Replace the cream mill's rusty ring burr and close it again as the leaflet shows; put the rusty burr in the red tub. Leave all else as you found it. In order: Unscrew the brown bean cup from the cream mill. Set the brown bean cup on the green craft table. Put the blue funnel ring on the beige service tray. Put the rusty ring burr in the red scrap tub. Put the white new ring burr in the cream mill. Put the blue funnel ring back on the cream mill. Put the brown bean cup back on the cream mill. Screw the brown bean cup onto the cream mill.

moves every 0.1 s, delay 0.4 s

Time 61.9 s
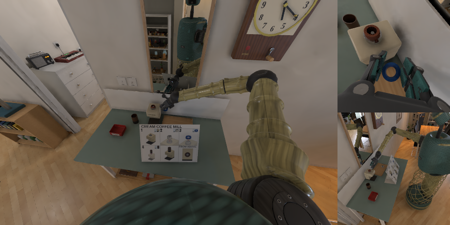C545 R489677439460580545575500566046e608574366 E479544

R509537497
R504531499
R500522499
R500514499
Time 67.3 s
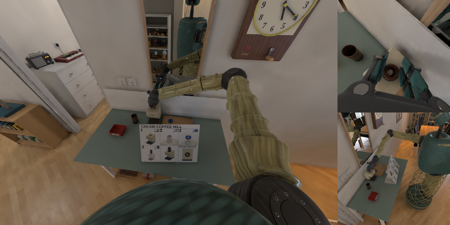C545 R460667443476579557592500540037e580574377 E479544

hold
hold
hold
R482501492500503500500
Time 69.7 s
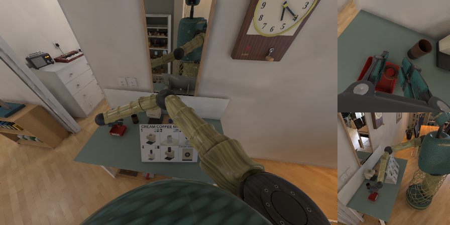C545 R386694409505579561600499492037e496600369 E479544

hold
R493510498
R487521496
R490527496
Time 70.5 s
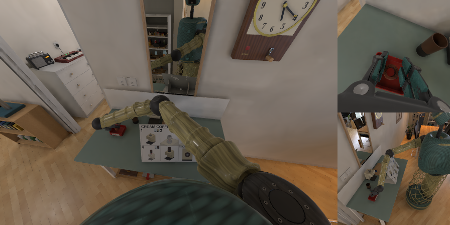C545 R380702406505579561600500492037e487606363 E479544

hold
hold
hold
R500501500500500500514
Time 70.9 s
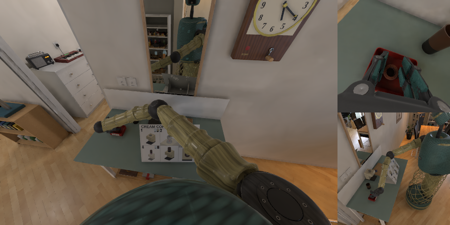C545 R379709406505579562600500492037e485611361 E479544

hold
hold
hold
R501489499
R501472498
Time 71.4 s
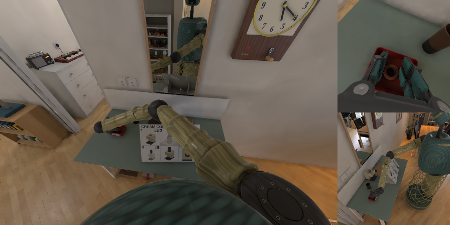C545 R379710406505579561600500492047e485612361 E479544

R506459498500498500524
R517456500500496500500
R529459504500494500500
R538466508499491500500
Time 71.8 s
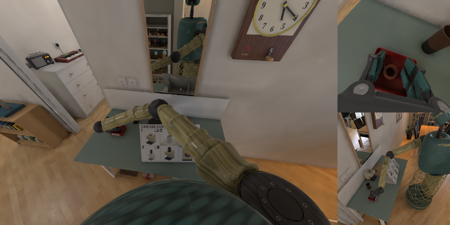C545 R380707406505579562600500492052e485611361 E479544

R543472510499490499500
R544473510499489499500
R544474509499489500500
R545474510500490500500e559477513
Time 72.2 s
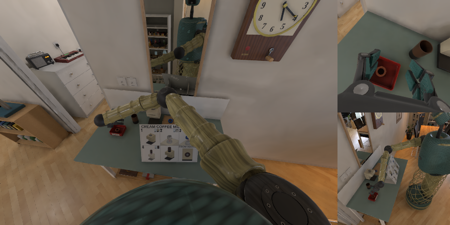C545 R391687407498578562600501502076e502594372 E479544

R545475510500490499500
R546476509499489499500
R547479508499488500500
R550484507499488500500
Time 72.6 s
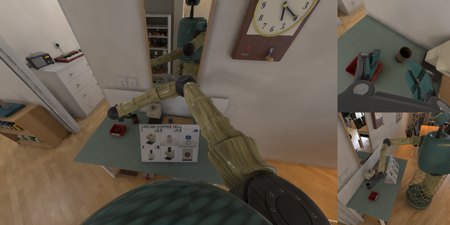C545 R408677411489578561599501516075e521585378 E479544

R552489505499488499500
R552494504499488499500
R552499503499488500500e565496489
R552503501499487500500
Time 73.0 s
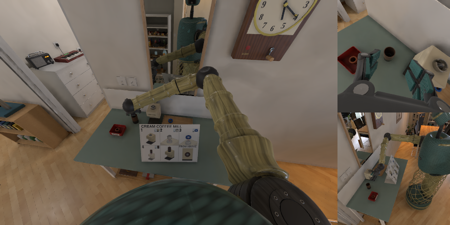C545 R428666415480578558594500533076e547575381 E479544

R552506501499487499500
R552508500499488499500
R551512498499488499500
R550513498499488500500
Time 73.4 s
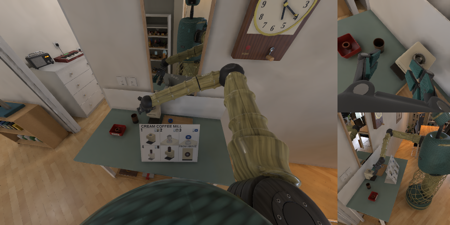C545 R450664416470579553587500549075e574570378 E479544

R550515498499488500500
R550517498499488499500
R549518497499488499500
R547520496499489499500
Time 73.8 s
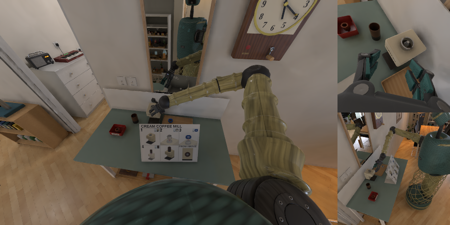C545 R473668416461580546576500565076e599569370 E479544

R547520496499489499500
R547521496499489499500e524494482
R545521496500490499500e519493485
R541521495500490499500e511488490
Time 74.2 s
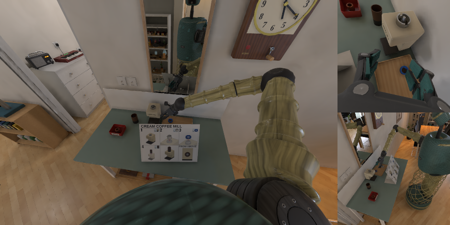C545 R494676415454580538563500578075e617568360 E479544

R537519496499491499500e505487494
R534518497499492499500e512502490
R532518496500492499500e527524480
R529516496500493499500
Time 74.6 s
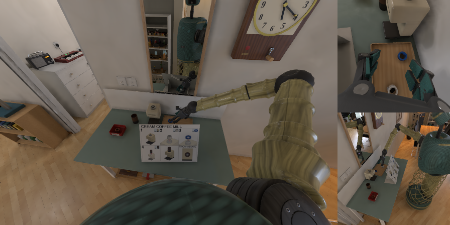C545 R514686413449581529550500587076e628567352 E479544

R523512497500495499500
R511506498500497499500
R502502498
hold
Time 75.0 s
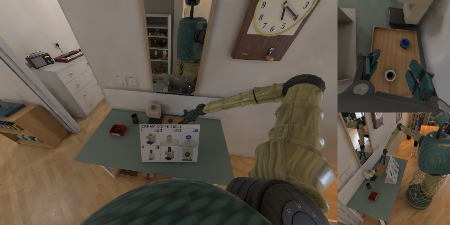C545 R531695411446582522538500593076e637572344 E479544

hold
R498499499500500500500
hold
R500503500500500500484
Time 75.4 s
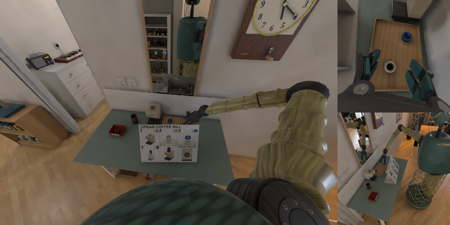C545 R533697411446582520535500594076e638574342 E479544

R496513502
R491521504
R490522503
R493519501
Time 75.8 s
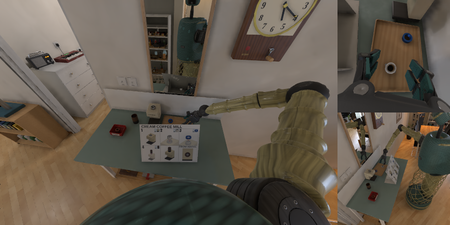C545 R534696411446582520535500594076e641574343 E479544

R497514500
R500509500
R501504500
R500501500
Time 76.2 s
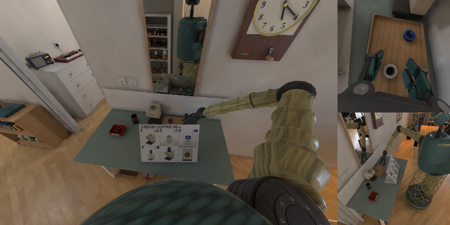C545 R530705412446582520535500594060e635576347 E479544

hold
R499499499500500500468
hold
hold
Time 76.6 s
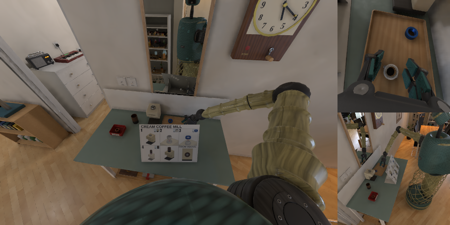C545 R530709412446582520535500594060e632579349 E479544

hold
hold
hold
R499497499
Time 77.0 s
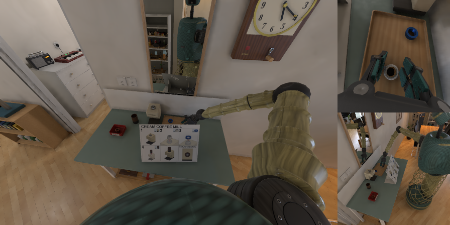C545 R530709412446582520535500594037e633579349 E479544

R499489500
R499481500
R499481499
R500487499
R500494500
hold
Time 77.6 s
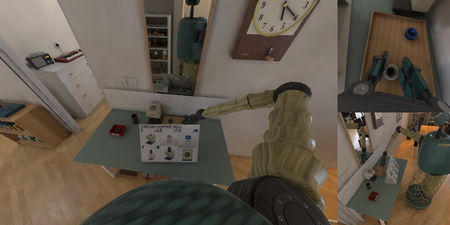C545 R530707412446582520535500594037e633578349 E479544

hold
hold
hold
R498498500
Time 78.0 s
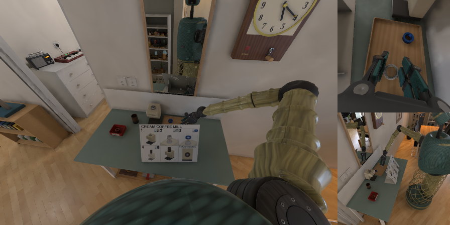C545 R531701412446582520535500594037e635575347 E479544

R489493503500504500500
R480487507500508500500
R476482509500509500500e473472519
R475482508500509499500e484488511
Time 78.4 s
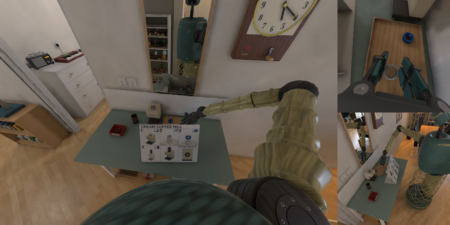C545 R531701412446582520535500594037e635575347 E479544

R475483507500509499500e496506504
R477483509500510500500
R474482512500512501500
R465476514500514501500
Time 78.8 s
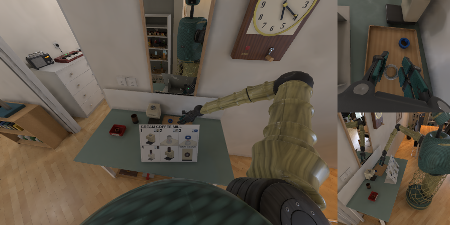C545 R524697415448582525544500590037e627567352 E479544

R459471515501516500500
R457470514501517500500
R457471514500517500500
R458472515500516500500
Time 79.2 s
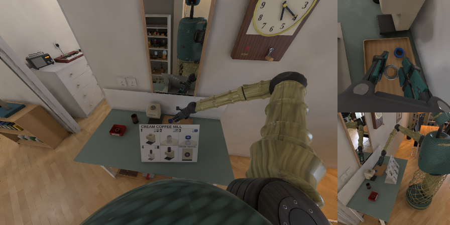C545 R513690419453582532557500582037e625570355 E479544

R459472516501516500500
R458471515501517500500
R457472515500517500500
R457474516500516500500
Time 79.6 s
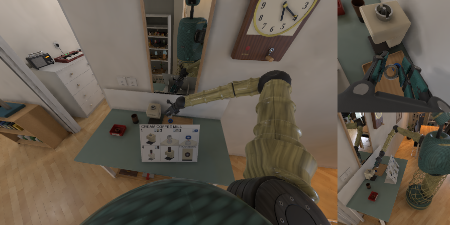C545 R495677426462582543575500566037e615571362 E479544

R460482518501513500500e453497516
R464493519501509500500
R472502518500505500500
R481506513500502500500
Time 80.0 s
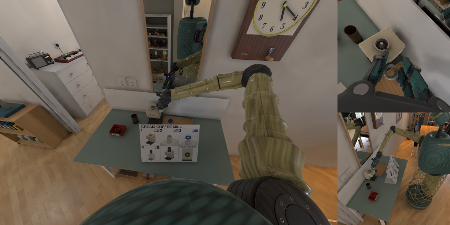C545 R477665433474582551589500545037e596567371 E479544

R490505507
hold
R500500500
hold
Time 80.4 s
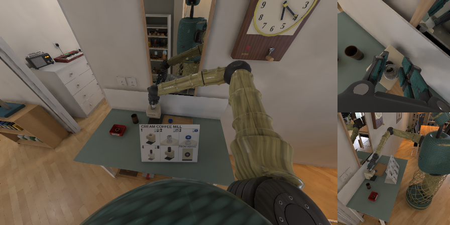C545 R462661441482582554595500531037e578566377 E479544

R500500500
R500500500
R501501500
R502503500
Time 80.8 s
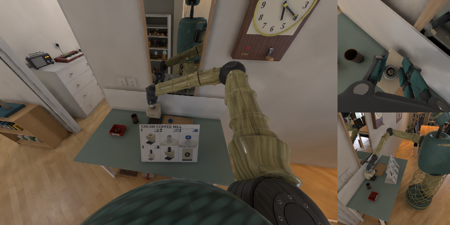C545 R459663443482582554595500531037e574567378 E479544

R502503501
R501504501500501500500
R501504500
R500504499
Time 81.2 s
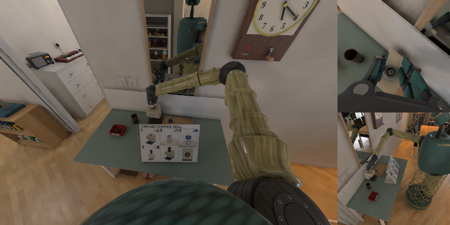C545 R459663443482582554595500531037e575567377 E479544

R500504499
R500504499
R499505500
R499505500
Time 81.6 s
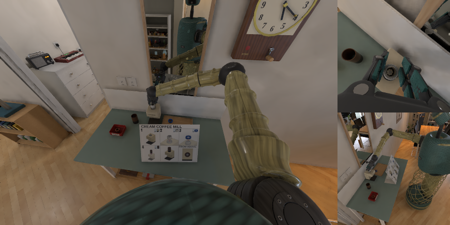C545 R460665443483582555595500530037e575568378 E479544

R500504500
R500503500
R499504500
R499504500
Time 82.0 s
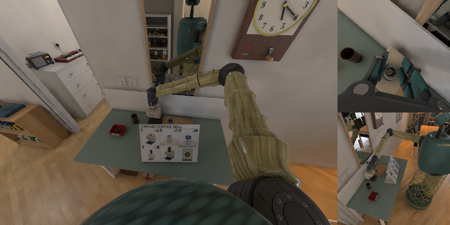C545 R460667443483582554595500530037e574570378 E479544

hold
hold
R500500500
hold
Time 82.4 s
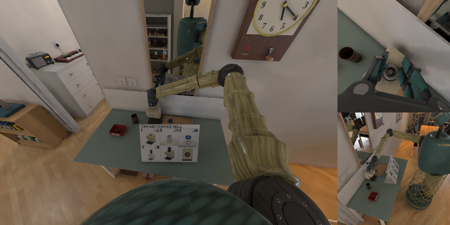C545 R460669444483582554595500530037e574571378 E479544

hold
hold
R499500500500500500519
hold
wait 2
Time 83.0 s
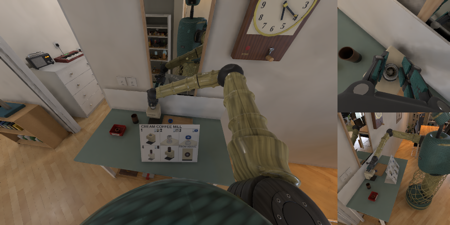C545 R460669443483582555595500530037e574571378 E479544

R502494498500499500524
R507481495500498500500
R518476492501496500500
R535488489501492500500
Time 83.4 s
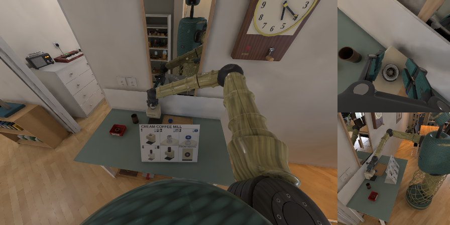C545 R460669444483582554595500530056e574571378 E479544

R546505488500489500500
R548518489500488501500
R543527491500487501500
R537535492501487500500
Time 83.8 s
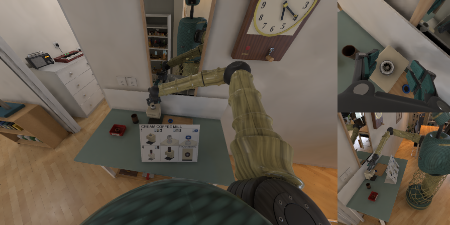C545 R466662441480581554594500535080e580567376 E479544

R531540493501487500500
R528544495500487500500
R525544497500488501500e515518493
R521544497500489501500e511518495
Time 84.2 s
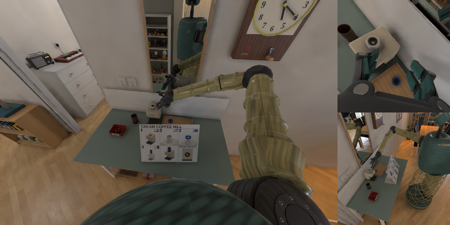C545 R485671437469581550586500552080e600569369 E479544

R518537498501490501500
R512526498501493500500
R507517498500496500500
R502506499
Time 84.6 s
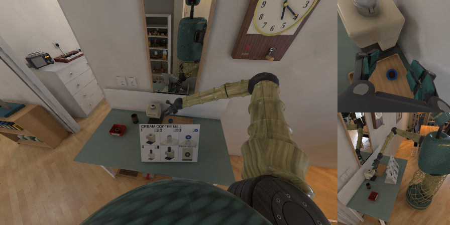C545 R497689435460580544574500567080e609575365 E479544

hold
hold
hold
hold
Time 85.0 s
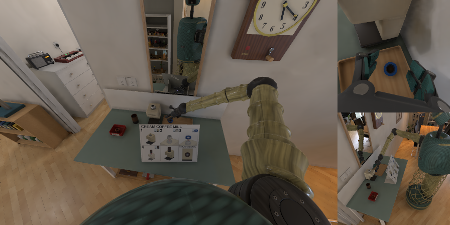C545 R502700434455580541568500574080e611581365 E479544

hold
R499499500
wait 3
R496511502500500500488
R493521505
R493524505
